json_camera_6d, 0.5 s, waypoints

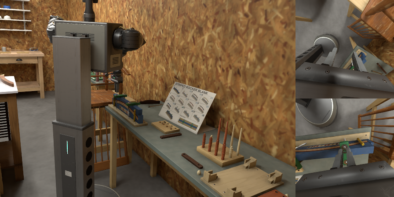R -247 -62 2015, -5 96 27, -58 -25 77, 12. L -493 -219 2028, -5 96 27, 66 -17 73, 48. Base. Camera 667, 5 -96 -27
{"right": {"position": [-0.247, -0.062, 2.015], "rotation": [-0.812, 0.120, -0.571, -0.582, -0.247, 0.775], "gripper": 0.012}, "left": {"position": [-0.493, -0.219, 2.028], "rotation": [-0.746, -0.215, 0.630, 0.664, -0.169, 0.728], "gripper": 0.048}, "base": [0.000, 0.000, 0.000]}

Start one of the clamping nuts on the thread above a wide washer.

{"right": {"position": [-0.249, -0.045, 2.020], "rotation": [-0.708, 0.157, -0.689, -0.705, -0.224, 0.673], "gripper": 0.000}, "left": {"position": [-0.493, -0.219, 2.028], "rotation": [-0.746, -0.215, 0.630, 0.664, -0.169, 0.728], "gripper": 0.048}, "base": [0.000, 0.000, 0.000]}
